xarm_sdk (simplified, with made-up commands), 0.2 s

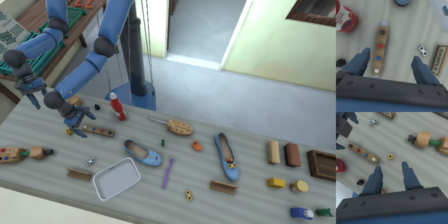R 655 9 234, 31 39 -87, 78 -62 1, 45. L 639 221 151, -7 31 -95, 98 22 0, 94. Base. Camera 837 719 980, -48 -18 -86, -42 91 5
right.set_servo_cartesian([654.5, 8.8, 234.0, 179.7, -29.8, 51.8])
right.set_gripper_position(406)
left.set_servo_cartesian([638.7, 221.5, 150.6, 179.9, -18.3, 102.5])
left.set_gripper_position(850)
base.move(0.0, 0.0, 0.0)

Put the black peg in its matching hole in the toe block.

right.set_servo_cartesian([654.8, 7.3, 233.8, 179.7, -29.8, 51.8])
left.set_servo_cartesian([638.9, 220.1, 150.7, 179.9, -18.4, 102.5])
base.move(0.0, -0.1, 0.0)
